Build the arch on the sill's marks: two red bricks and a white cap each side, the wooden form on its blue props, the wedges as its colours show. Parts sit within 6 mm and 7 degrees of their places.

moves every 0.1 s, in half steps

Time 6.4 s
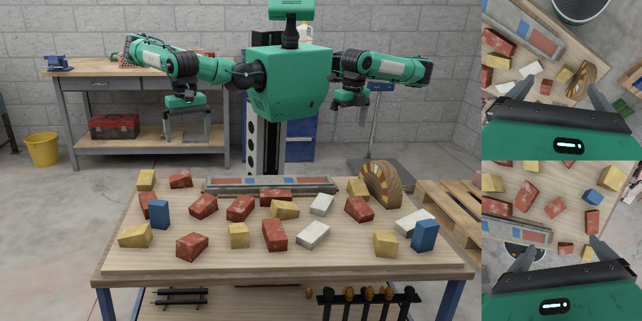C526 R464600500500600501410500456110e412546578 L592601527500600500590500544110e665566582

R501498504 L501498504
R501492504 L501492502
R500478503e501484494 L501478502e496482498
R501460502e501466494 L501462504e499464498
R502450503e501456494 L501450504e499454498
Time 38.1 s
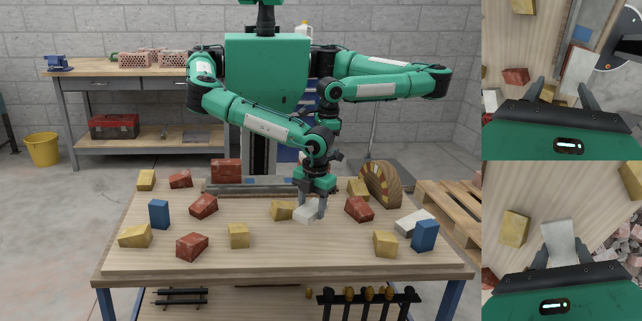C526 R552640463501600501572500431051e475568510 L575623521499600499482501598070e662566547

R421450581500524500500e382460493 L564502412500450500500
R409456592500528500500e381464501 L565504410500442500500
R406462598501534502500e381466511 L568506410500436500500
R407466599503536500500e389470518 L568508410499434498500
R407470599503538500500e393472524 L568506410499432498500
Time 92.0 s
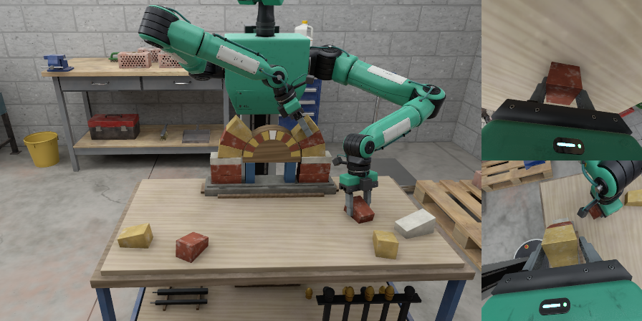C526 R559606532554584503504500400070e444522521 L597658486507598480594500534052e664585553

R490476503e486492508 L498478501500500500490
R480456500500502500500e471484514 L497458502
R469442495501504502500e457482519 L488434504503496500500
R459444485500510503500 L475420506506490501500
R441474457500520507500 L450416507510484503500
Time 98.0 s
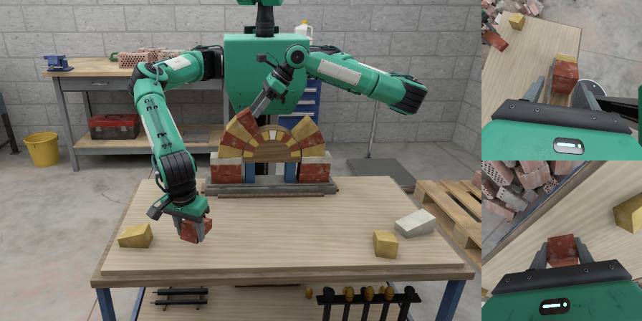C526 R473643442507599515408500539052e434560514 L515587526441581496494501600070e633573526

R576416556486460505500 L567510446502484489500
R586422558482452506500 L580536426501476484500
R587424557480448503500 L585546417503470480500
R585426557478444501500e502438513 L588548414506466478500
R582428556479442498500e507442512 L587548416506464478500
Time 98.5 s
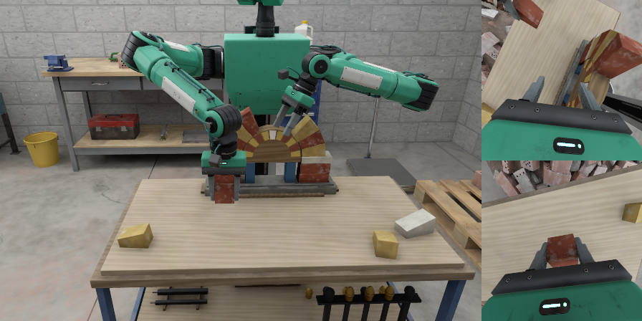C526 R495624456500600497400500493052e431538519 L536597505457589486469500595070e645572533

R583430555478440497500 L586548418508462477500
R583432555477438492500 L586550418511458474500
R583432555477436489500 L585548420514458475500e503488500
R582432554479436488500e496476511 L583548421515458476500
R585432557481436484500e496482508 L583548421516456478500
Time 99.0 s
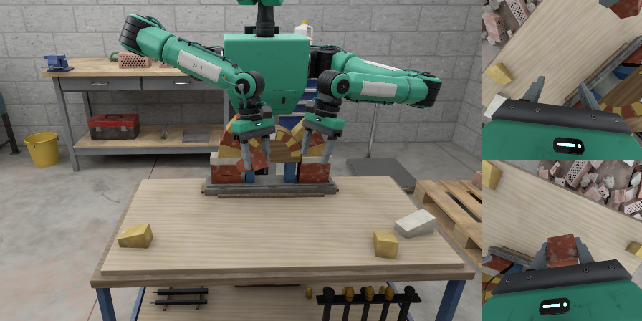C526 R518606470515597480421500439052e430527523 L559611483483598487436499577070e649570535

R587432560481438482500e494492505 L583548424516456478500
R588432564485438479500e494502502 L581548425520458480500
R587434567487440480500e499508498 L578548424521460482500
R586434573489442478500e505512494 L580550423521460485500
R587434577492444479500e510518487 L578550424520462487500
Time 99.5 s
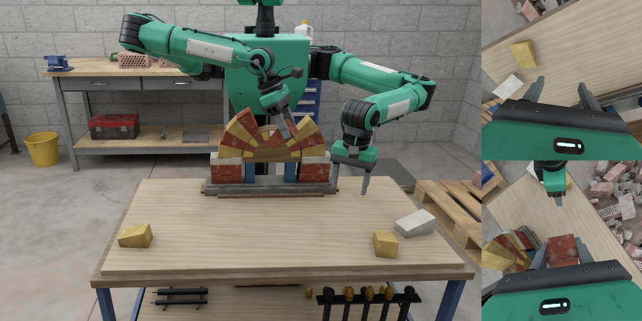C526 R541589487543589484465500406052e429526524 L581624462501600503412499547070e642572531

R586438586495446479500e518522484 L578550424519464488500
R579448593497452480500e522522483 L577552426517468490500
R556472603500460483500e512526486 L572554429515474494500
R530496607499468486500e501522492 L562552436512480496500
R509520613501480492500e493512498 L541548457508486497500
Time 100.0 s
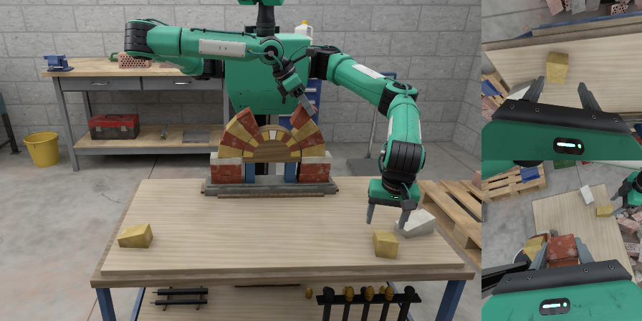C526 R557582513559580501502499400052e431530521 L601638443504598520403499524070e625575523

R497528614502490496500e497496502 L520542480
R496526598e500492503 L508526494499498498500
R497516570e502490503
R497508537e503496500
L497498502
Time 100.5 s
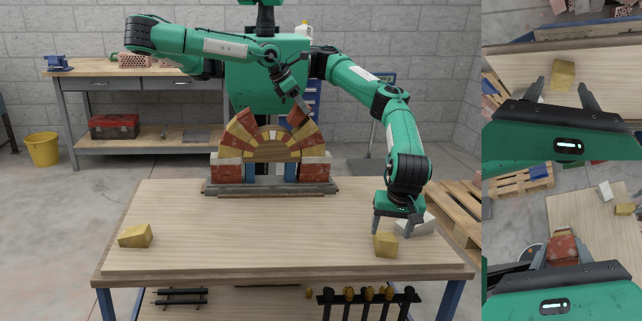C526 R556587531560580503504500400052e432527522 L603643441504598520402500522070e619578521

R498498504
hold
hold
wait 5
R497498502
L496496505
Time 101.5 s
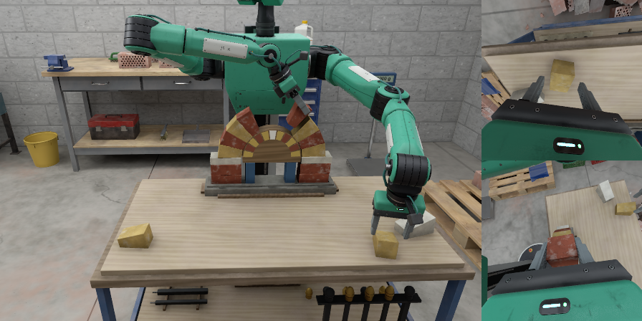C526 R556587531560580503504501400052e432527522 L602643441504598520402500522070e619578521

hold
hold
L500498503
R498498501 L500500503
R497506502 L499514506
R495514504500500497500 L500532510502500499500
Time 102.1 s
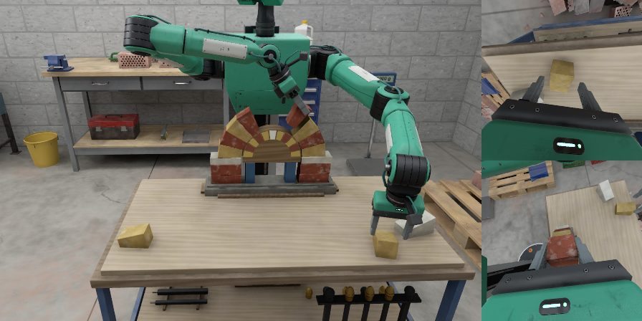C526 R556588531560580503504501400052e431528522 L602644441504598520402500522070e619578521

R495518504 L500542510
R494518502 L500542507
R497516502 L500538507
R498514504 L500530507
R498510504e502502499 L500520507
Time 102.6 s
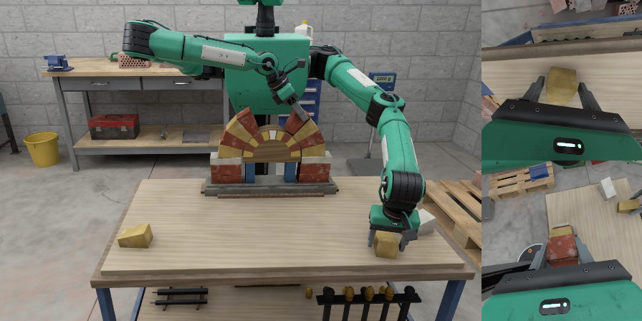C526 R555593531561579503504501400052e431531521 L603655442505598521402500522070e616584521

R497506502500500500518 L499512506500500500460
L499504506500500500460
L498498504500500500460
L498498504500500500490
R500498503 L498496504500500500490
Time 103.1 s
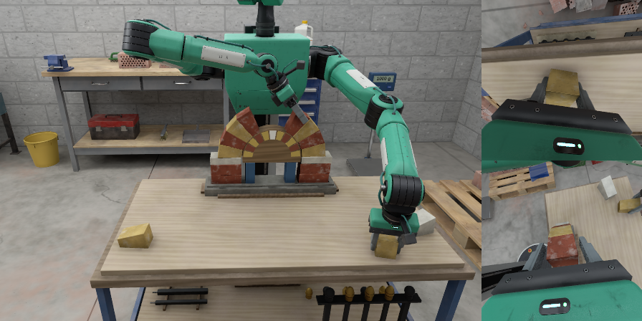C526 R555594531561579503504501400070e431530521 L603657442505598521402500522052e616585521

R492480503 L498476504500500500490
R482458503 L496450505497500500500
R475432503 L486424515494504502500
R472418503500500503500 L474414532491510502500
R459436488499500506500e463484525 L453412550485518504500
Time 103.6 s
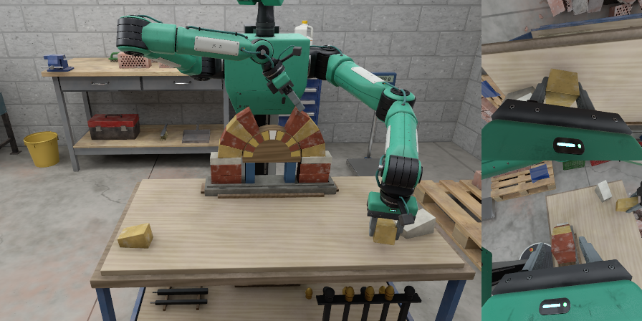C526 R550582531560580503504501400070e425527525 L600645445505598517403500525052e627579524

R444472472500502510500 L436418565482524506500
R424508452499502516500 L425422573477528509500
R408534436498502521500 L420424574475532513500
R398550429499502526500e453526517 L418424574474536515500
R395554429500502530500e465516516 L418426574473538517500
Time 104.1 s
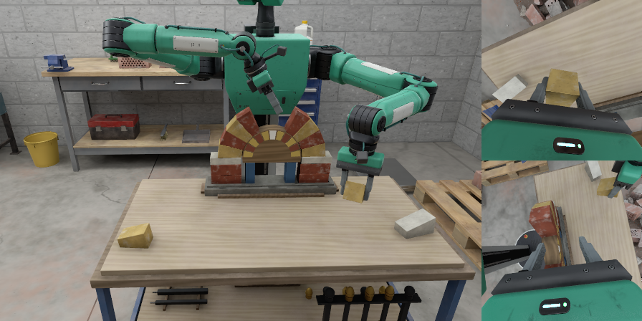C526 R530584518548588502503501400070e412530531 L581625463498600495413501550052e646572534

R396558430499502536500e476512511 L419426575473540520500
R399560431497502537500e486510505 L419426575472542523500
R399560431499502538500e496508501 L419426575475542526500
R399558431497502540500e502506496 L416428575476544528500
R399558431498504541500e508506491 L416428578478544531500
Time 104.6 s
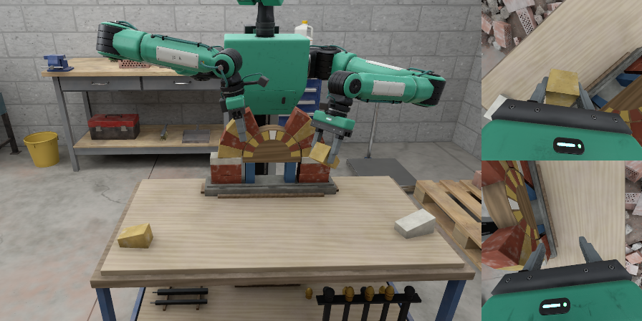C526 R503600499517598501501501400070e407533533 L559606483471593476438501578052e655571540

R400558432498504541500e518502487 L414426579481542532500
R400560432498502541500e521504485 L415426580484542532500
R400558432498502541500e523510481 L415426583485542534500
R399558431498502541500e526514478 L413426587487538532500
R399556431498502541500e529516476 L411426588491536532500
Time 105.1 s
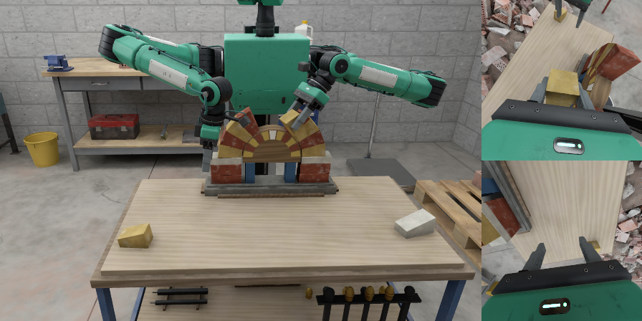C526 R476615481482598502499501400070e411535530 L537588505438576480470501595052e656573541

R400556432499502538500e531520475 L410430590494534529500
R400556432499502536500e533524473 L412434590495530526500
R399558431498502534500e525544474 L424458582495524521500
R400558430498502531500e521560475 L437488566499518516500
R407560435497502527500e519566476 L461520541500510510500
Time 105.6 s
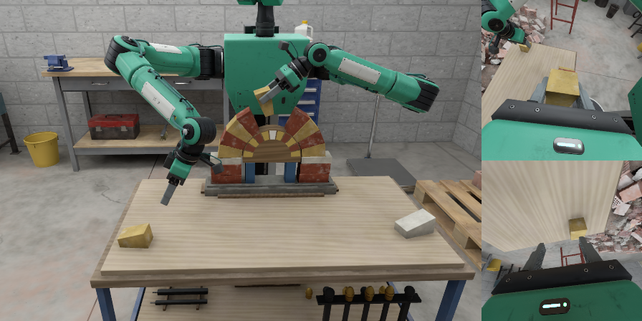C526 R449631463453588503496502400070e417544524 L517576526421562495494501600052e646575534

R413560440498500524500e516570481 L486540518499504506500
R435554459498500517500e512562486 L499532506
R458546477497500510500 L502512503
R482526489
hold
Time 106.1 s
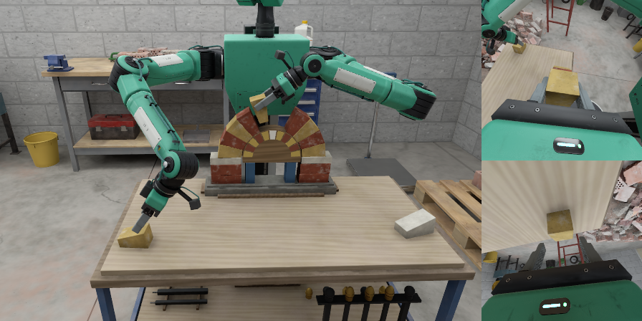C526 R434644453443582504495501400070e418556521 L515582528420560496496501600052e646580534

R501498502
hold
hold
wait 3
R501496502 L503498500
hold
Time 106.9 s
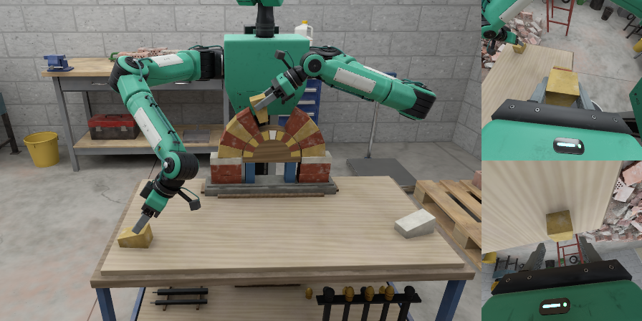C526 R434644453442582503495500400070e418556521 L515582528420560496496501600052e646580534

hold
hold
R494516502501500502500 L501508504499500498500
R486534501 L501518504500500497500
R481544502 L500522503500500497500
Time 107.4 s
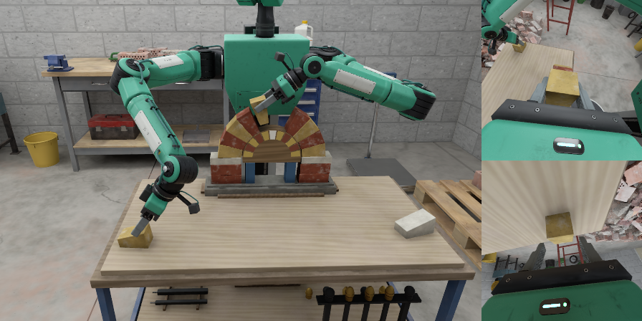C526 R433648453442581503495501400070e419559521 L515585528421561496496501600052e646581535

R484542502 L501520502
R488536504 L502516503
R491528504 L502512503
R494518502 L502508503
R497512502500498500460 L501506502500500500518
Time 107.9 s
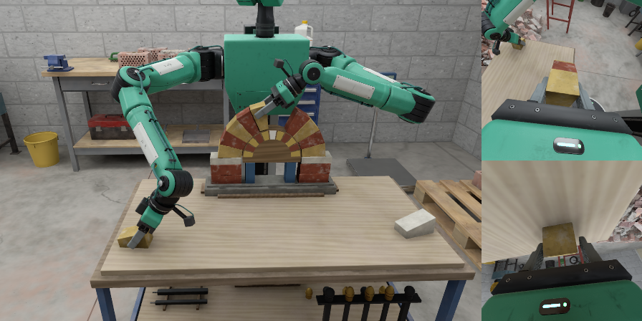C526 R430657453442581503495501400070e419564520 L515589528421561496496501600052e646584536

R498504501500498500460
R500500503500500500460
R500498503500500500490
R500494503500500500490 L502496503
R500474503500500500490 L512480503
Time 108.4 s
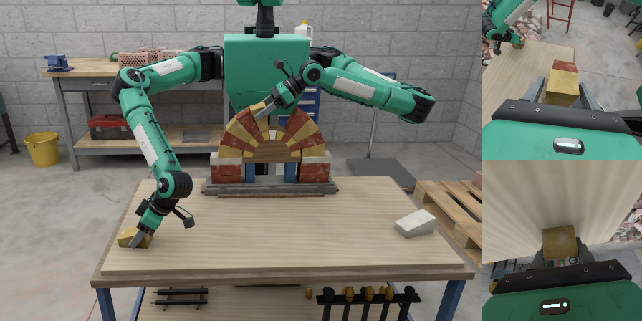C526 R429658453442581503496501400052e419565520 L515589528421561496496501600070e646584536

R505450504 L524458505
R523426511499500496500 L531424505
R544414519498500491500 L535404504500498497500
R573414531499500486500 L544412495500488493500
R597422540500498480500e498460504 L552440483500478487500
